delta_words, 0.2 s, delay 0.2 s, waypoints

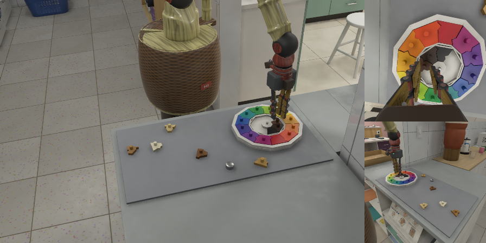R 305 851 1145, 0 100 0, -90 0 -43, 22. Base. Camera 922, -3 60 80, 100 6 0

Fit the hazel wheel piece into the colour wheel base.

R left 57 up 17 near 28 ccw 25 B501500500
